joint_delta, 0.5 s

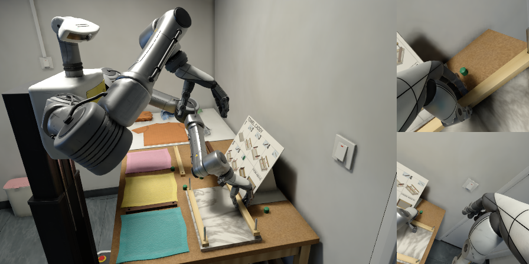R joints 73 78 -28 118 -96 101 -126, 499 -260 515, 0 0 -100, 100 0 0, 104, tips 9 -10 133, 25 112 135, 7 113 135, -11 113 131. L joints 69 15 -97 81 32 -70 107, 665 -79 39, -1 -1 -100, -99 -11 1, 19, tips 16 -33 134, 25 -69 135, 6 -68 135, -11 -68 132. Torso joints 785. Base. Camera 465 -1010 771, 3 92 -39, 100 -4 -2

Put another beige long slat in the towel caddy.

L495497498493495504501485t494483494i498510497m500505498r500503499
